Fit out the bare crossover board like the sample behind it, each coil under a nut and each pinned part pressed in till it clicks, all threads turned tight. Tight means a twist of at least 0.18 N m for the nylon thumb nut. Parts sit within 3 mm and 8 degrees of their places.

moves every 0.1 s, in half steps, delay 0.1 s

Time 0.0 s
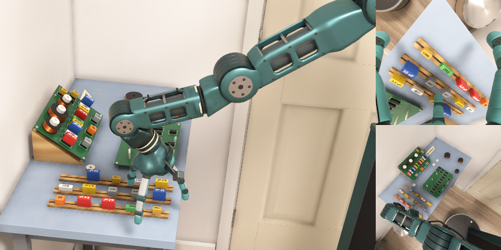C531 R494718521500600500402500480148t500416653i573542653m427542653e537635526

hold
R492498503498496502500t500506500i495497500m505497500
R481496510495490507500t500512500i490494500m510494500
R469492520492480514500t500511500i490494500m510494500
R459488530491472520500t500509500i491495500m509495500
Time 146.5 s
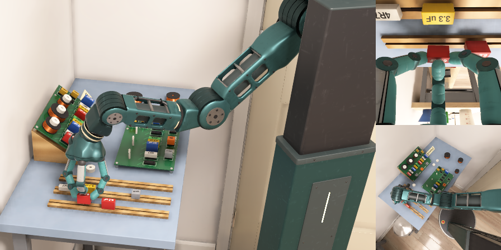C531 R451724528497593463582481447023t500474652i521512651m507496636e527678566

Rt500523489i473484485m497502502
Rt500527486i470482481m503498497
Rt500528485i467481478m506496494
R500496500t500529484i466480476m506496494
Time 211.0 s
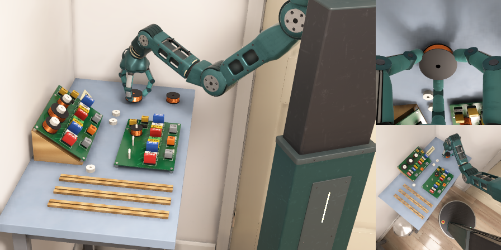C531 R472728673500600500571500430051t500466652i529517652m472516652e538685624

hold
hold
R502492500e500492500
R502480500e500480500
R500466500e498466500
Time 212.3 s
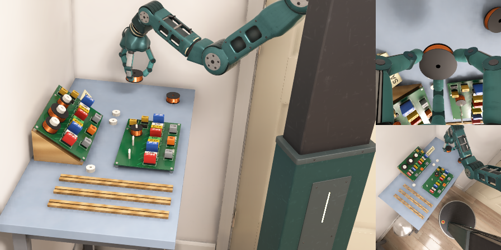C531 R472708673500600500571500430051t500466652i529517652m472516652e538667625

R502458500e500458500
R500456500e498456500
R500456500e498456500
R500458500e498458500
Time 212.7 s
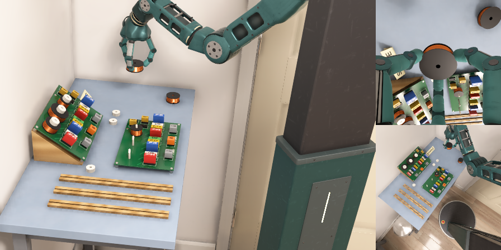C531 R472699673500600500571500430051t500466652i529517652m472516652e538658625

R500464500e500460500
R500476500e502466498
R502488500
hold
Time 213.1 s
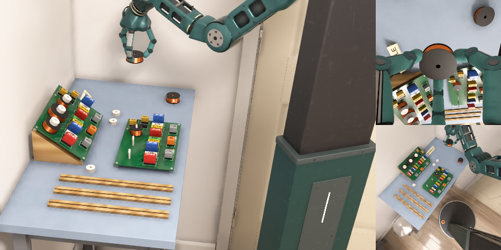C531 R472692674500600500571500430051t500466652i529517652m472516652e538649625

hold
Ri478486490
Ri478486490
R499498496502500502500i478486490
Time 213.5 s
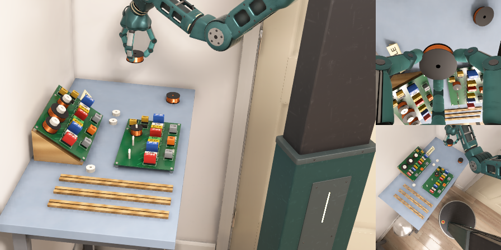C531 R472692673500600500571500430051t500466652i529517652m472516652e538649625

R501504484508496511500i478485490
R506510466514494522500i478485490
R510516443517490525500i478485490
R511520427517484525500i478485490
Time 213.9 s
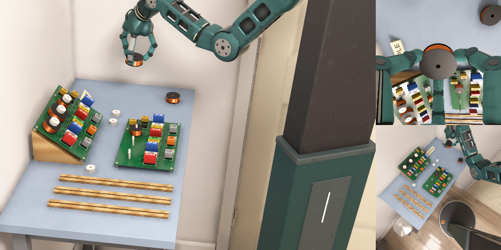C531 R472693669489599507573513433051t500466652i529517652m472516652e543654620

R510526413514480522500i478485490
R509530407512480518500i478485490
R509530405506480509500i478485490
R508532403500480502500i478485490
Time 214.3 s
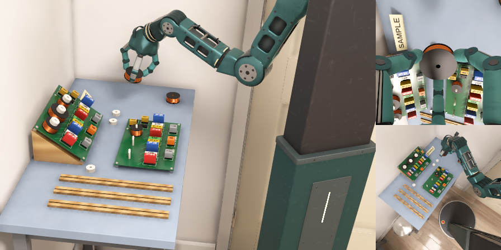C531 R474699650473595515578531446051t500466652i529517652m472516652e559665605

R506532403497478496500i478485490
R507530405497478492500i478485490
R507530405493478485500i478485490
R506532403492480477500i478485490
